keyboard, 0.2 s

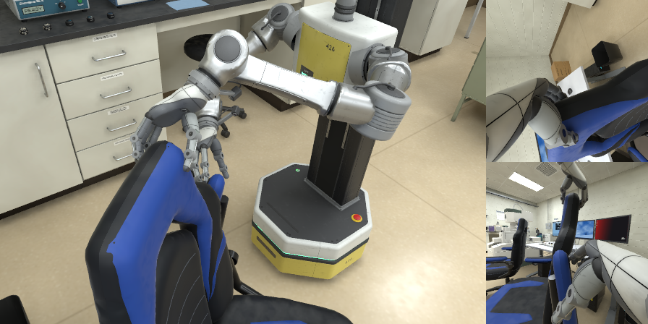R -40 709 790, 36 68 -64, -49 -45 -75, 104, tips 9 -10 133, 22 115 134, 7 113 135, -11 113 131. L -118 477 561, -1 63 -78, 97 -19 -17, 58, tips 13 -16 134, 25 -91 135, 7 -90 135, -12 -89 131. Camera 1552, 3 64 77, 100 -4 0

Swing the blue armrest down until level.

R> d43 s8 k1 q5 j4 L> d1 x15
